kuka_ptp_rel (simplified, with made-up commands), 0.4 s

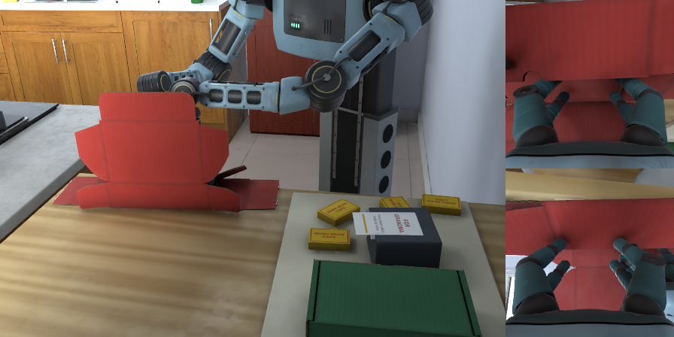R joints 13 27 -20 99 44 -56 -109, 565 -149 56, 59 47 -66, -61 79 1, 64, tips 19 -40 131, 19 41 131, -19 40 131, -19 -40 131. L joints 52 -7 -59 56 28 -92 -5, 528 -25 21, 17 12 -98, -57 82 0, 65, tips 18 40 131, 19 -41 131, -19 -40 131, -19 40 131. Torso joints 756. Base. Camera 1214 877 616, -63 -64 -44, -70 72 -3

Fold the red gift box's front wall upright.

R: GRIP(61.4)
R: SET_index({index_x 0.0, index_y -1.2, index_z -0.9})
L: PTP_REL {A1 0.02, A2 -0.04, A3 -0.01, A4 -0.07, A5 0.00, A6 0.03, A7 -0.01}
L: GRIP(49.8)
L: SET_thumb({thumb_x 0.4, thumb_y -0.7, thumb_z -1.0})
